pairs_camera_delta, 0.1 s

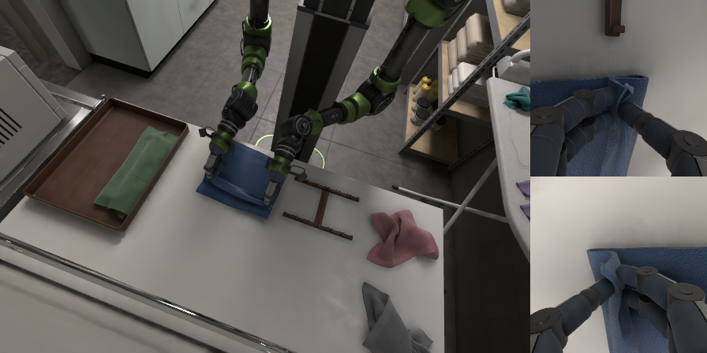R -171 -9 834, -34 82 46, 34 -34 87, 1, tips 0 -12 146, 12 6 147, -12 7 147. L 9 73 808, -29 85 44, -26 38 -89, 2, tips 0 8 145, 12 -11 147, -12 -10 147. Base. Camera 1628, 9 -48 -87

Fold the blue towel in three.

R: position x=+1 y=-1 z=+5 rotation rx=-0.3 ry=+0.0 rz=+0.3 grip=-1 thumb thumb_x=+0 thumb_y=+16 thumb_z=-8 index index_x=+0 index_y=-13 index_z=-6 middle middle_x=+0 middle_y=-13 middle_z=-6 | L: position x=+1 y=-1 z=+5 rotation rx=+0.0 ry=-0.1 rz=+0.0 grip=-2 thumb thumb_x=+0 thumb_y=-16 thumb_z=-7 index index_x=+0 index_y=+14 index_z=-6 middle middle_x=+0 middle_y=+13 middle_z=-6 | base forward=+0 left=+0 turn_left=+0.0
